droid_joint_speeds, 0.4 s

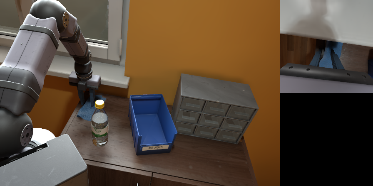R joints 44 54 90 -1 31 1, 414 -344 21, 6 -7 -100, -71 -71 0, 38. Torso joints 852. Camera -328 -14 738, 59 -52 -62, -59 -80 10

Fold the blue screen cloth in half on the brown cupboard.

[0.03, -0.26, 0.17, 0.04, 0.11, -0.07, 0.70, 0.000]
